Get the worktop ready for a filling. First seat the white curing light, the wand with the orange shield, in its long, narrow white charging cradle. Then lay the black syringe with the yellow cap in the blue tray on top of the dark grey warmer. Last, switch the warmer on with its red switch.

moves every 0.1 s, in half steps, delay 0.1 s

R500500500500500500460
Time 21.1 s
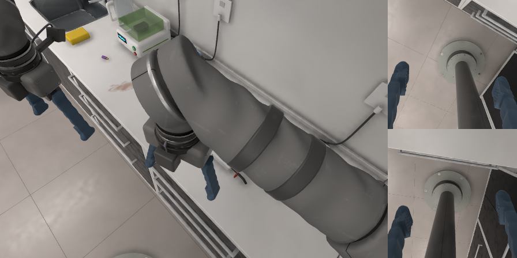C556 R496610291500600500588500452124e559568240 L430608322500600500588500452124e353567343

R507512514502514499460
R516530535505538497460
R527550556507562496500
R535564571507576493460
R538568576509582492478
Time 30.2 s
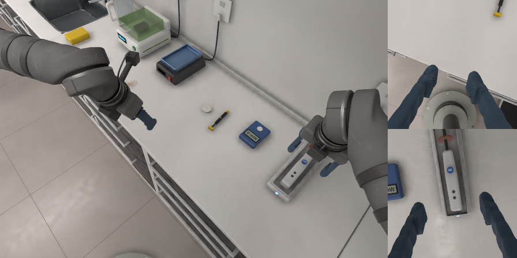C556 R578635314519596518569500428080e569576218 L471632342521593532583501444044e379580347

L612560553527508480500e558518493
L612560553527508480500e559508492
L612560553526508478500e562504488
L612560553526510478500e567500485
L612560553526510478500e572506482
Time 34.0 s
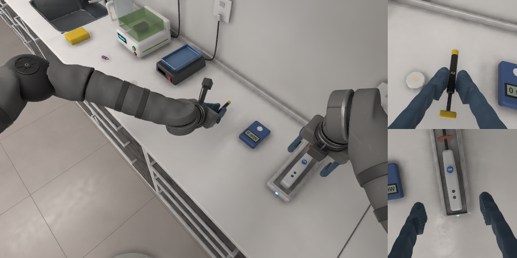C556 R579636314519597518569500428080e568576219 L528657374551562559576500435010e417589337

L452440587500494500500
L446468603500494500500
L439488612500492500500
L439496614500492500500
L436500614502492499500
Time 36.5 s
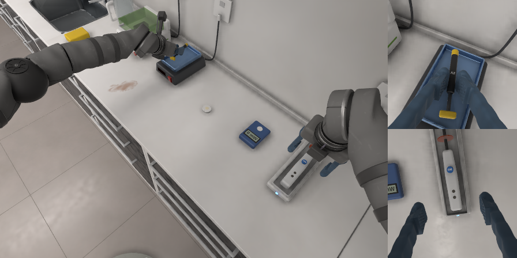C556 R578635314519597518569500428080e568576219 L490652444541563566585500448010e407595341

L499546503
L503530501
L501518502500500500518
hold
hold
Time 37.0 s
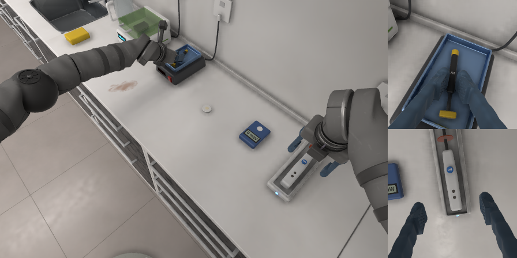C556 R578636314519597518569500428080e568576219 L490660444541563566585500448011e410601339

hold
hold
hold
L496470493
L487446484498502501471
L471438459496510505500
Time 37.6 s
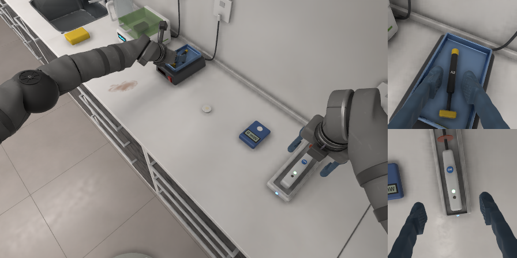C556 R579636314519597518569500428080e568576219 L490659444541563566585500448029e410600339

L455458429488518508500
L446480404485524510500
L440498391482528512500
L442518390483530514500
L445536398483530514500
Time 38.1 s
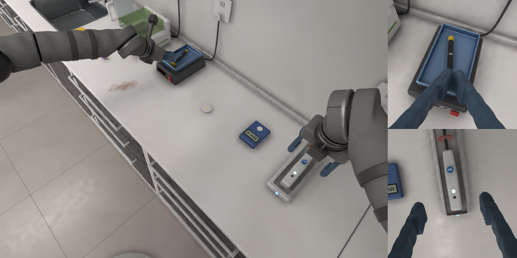C556 R578635314519597518569500428080e569576219 L482651430544569558579501439000e386585347

L461566423486522512500
L478590452488514508500
L493596478493508504500
L501582494
L503550501
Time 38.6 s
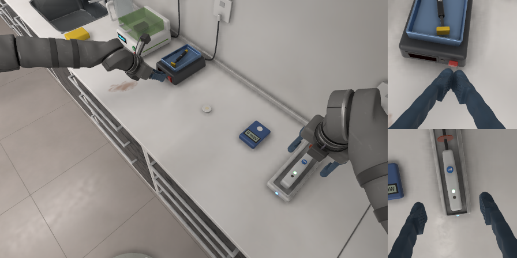C556 R579636314519597518569500428080e569576219 L474664415546576545569500428000e375587348

hold
hold
hold
L507500507
L514500514
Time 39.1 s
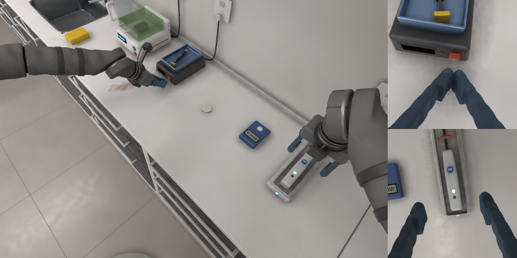C556 R578635314519597518569500428080e568576219 L475670415547577544568500427000e376591348

L520498520
L522500519
L514500514
hold
hold
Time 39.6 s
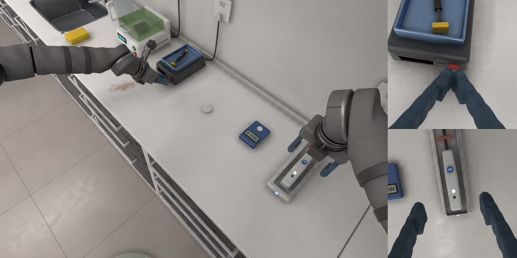C556 R578635314519597518569500428080e568576219 L478670419547577544568500427000e381593347

hold
hold
hold
hold
L482488483
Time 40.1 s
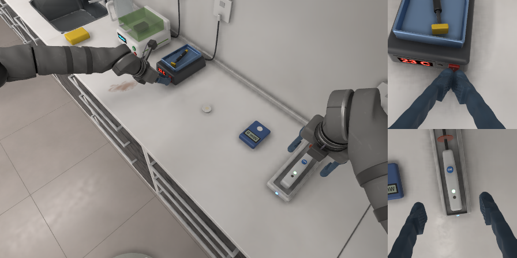C556 R578635314519597518569500428080e568576219 L478670419547577544568500427000e382593347

L462476465500500500540
L448450453500500500540
L449432452499500498540
L454416456497500499540
L458414458498500501540
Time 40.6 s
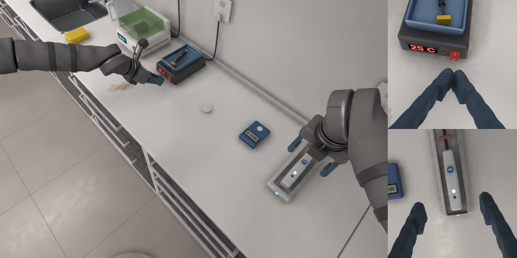C556 R578635314519597518569500428080e568576219 L471664413547576545569500427005e370586348

L464422464498500501540
L472438473498500501535
L482462483
hold
hold
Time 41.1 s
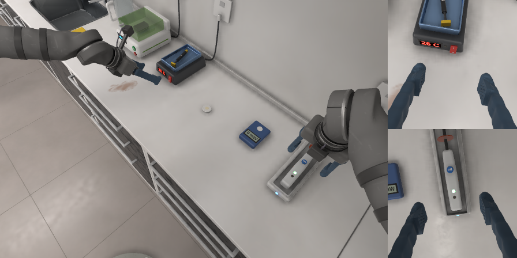C556 R578635314519597518569500428080e568576219 L464648406547576544569500428080e359577346

L500500500
hold
hold
hold
hold
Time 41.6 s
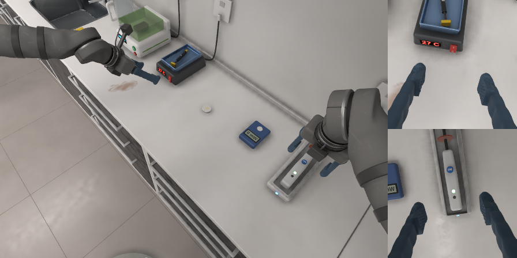C556 R578636314519597518569500428080e568576219 L464648405547577544569500427080e359576346

hold
hold
hold
hold
hold
hold
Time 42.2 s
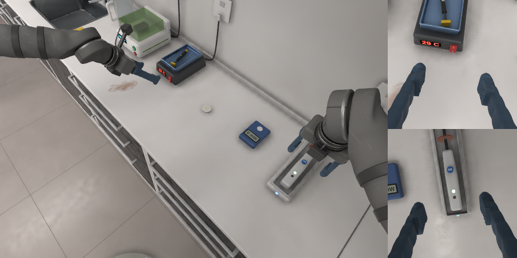C556 R578635314519597518569500428080e568576219 L464648405547577544569500427080e359576346

hold
hold
hold
hold
hold
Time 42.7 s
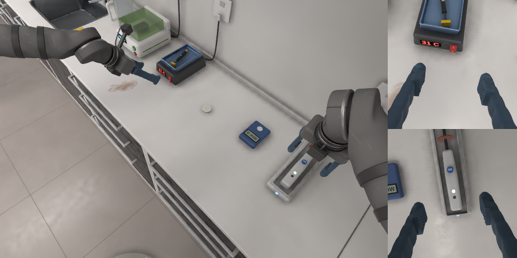C556 R578635314519597518569500428080e568576219 L464648405547577544569500427080e359576346

done
